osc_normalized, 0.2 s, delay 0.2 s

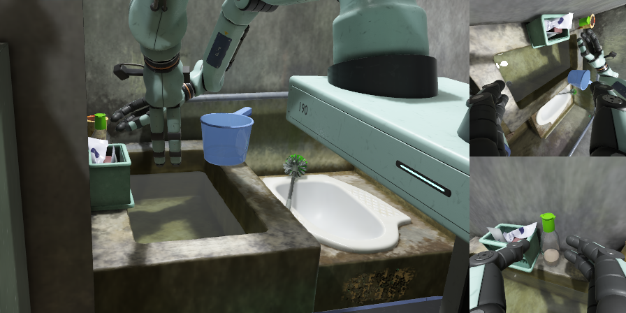R 401 -794 150, 87 28 -40, 25 -96 -14, 66, tips 0 -45 177, 15 43 178, -15 43 178. L 353 -425 260, -18 -64 -74, -14 -73 67, 152, tips 0 92 177, 15 -91 178, -15 -91 178. Camera 532 574 526, -29 -90 -32, -96 29 5

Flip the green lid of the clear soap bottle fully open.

[0.033, -0.019, -0.023, 0.000, -0.001, 0.013, 0.14, 0.000, 0.000, 0.000, 0.000, 0.000, 0.000, 0.000, 0.000, 0.000, 0.000, 0.000, 0.000, 0.000, 0.000, 0.000, -1.00, 0.000, 0.000, 0.000, 0.000, 0.000, 0.000, 0.000, 0.000, 0.000]
